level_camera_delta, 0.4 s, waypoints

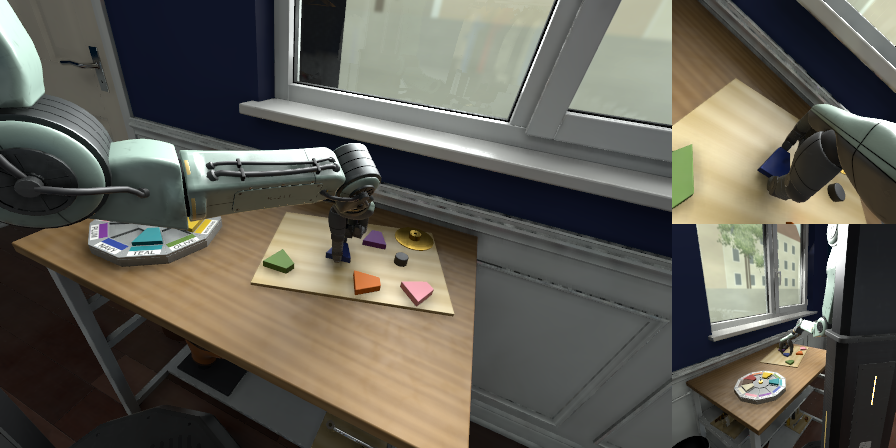R 52 409 548, 0 100 0, 23 0 97, 31, tips 19 21 149, 20 89 150, 8 52 90, -14 48 80. Camera 440, 5 54 84, 100 -10 0

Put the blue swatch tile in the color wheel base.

R500500500500500500483t501513498i501488498m500499495r500500495
